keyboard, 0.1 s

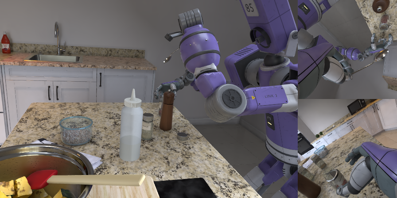R 114 356 1182, -13 43 -89, -99 0 15, 68, tips 15 6 124, 24 88 125, 6 88 125, -10 40 66. L 160 71 1018, -17 -1 99, -67 -74 -12, 0, tips 15 -41 124, 24 -53 126, 6 -54 125, -10 -43 56. Camera 1353, 2 30 95, 100 -8 0

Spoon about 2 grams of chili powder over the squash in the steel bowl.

R> a1 f2 s3 x1
